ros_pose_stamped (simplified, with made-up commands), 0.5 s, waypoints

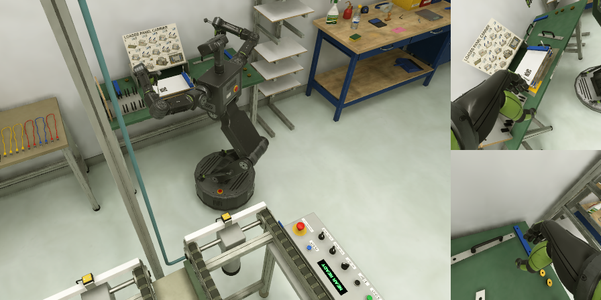R 432 -573 1087, 18 4 -98, 18 -98 0, 51, tips 15 14 124, 21 79 125, 4 80 125, -12 80 122, -28 82 110. L 343 276 1168, 0 0 -100, -42 91 0, 50, tips 15 -15 124, 21 -79 125, 4 -79 125, -12 -80 122, -28 -82 109. Base. Camera -1019 1481 2442, 38 -57 -73, -84 -55 -1
right_pose: {position: {x: 0.4320, y: -0.5732, z: 1.0866}, orientation: {x: -0.992, y: -0.088, z: -0.090, w: 0.010}}
right_gripper: {position: 0.0506}
right_thumb: {thumb_x: 0.0153, thumb_y: 0.0139, thumb_z: 0.1240}
right_index: {index_x: 0.0206, index_y: 0.0792, index_z: 0.1250}
right_middle: {middle_x: 0.0044, middle_y: 0.0798, middle_z: 0.1253}
right_ring: {ring_x: -0.0122, ring_y: 0.0798, ring_z: 0.1215}
right_little: {little_x: -0.0277, little_y: 0.0821, little_z: 0.1097}
left_pose: {position: {x: 0.3431, y: 0.2759, z: 1.1678}, orientation: {x: -0.217, y: 0.976, z: 0.000, w: 0.002}}
left_gripper: {position: 0.0496}
left_thumb: {thumb_x: 0.0148, thumb_y: -0.0145, thumb_z: 0.1243}
left_index: {index_x: 0.0214, index_y: -0.0789, index_z: 0.1254}
left_middle: {middle_x: 0.0040, middle_y: -0.0792, middle_z: 0.1251}
left_ring: {ring_x: -0.0123, ring_y: -0.0797, ring_z: 0.1219}
left_little: {little_x: -0.0276, little_y: -0.0818, little_z: 0.1090}
base: {forward: 0.0000, left: 0.0000, turn_left: 0.000}

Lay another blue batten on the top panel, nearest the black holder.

right_pose: {position: {x: 0.4322, y: -0.6992, z: 1.0814}, orientation: {x: -0.978, y: 0.179, z: -0.101, w: -0.020}}
right_thumb: {thumb_x: 0.0154, thumb_y: 0.0140, thumb_z: 0.1240}
right_middle: {middle_x: 0.0044, middle_y: 0.0794, middle_z: 0.1254}
right_little: {little_x: -0.0276, little_y: 0.0820, little_z: 0.1097}
left_pose: {position: {x: 0.3433, y: 0.2757, z: 1.1678}, orientation: {x: -0.217, y: 0.976, z: -0.001, w: 0.001}}
left_gripper: {position: 0.0494}
left_thumb: {thumb_x: 0.0148, thumb_y: -0.0146, thumb_z: 0.1243}
left_ring: {ring_x: -0.0123, ring_y: -0.0794, ring_z: 0.1218}
left_little: {little_x: -0.0275, little_y: -0.0817, little_z: 0.1090}
base: {forward: 0.0000, left: 0.0001, turn_left: 0.001}
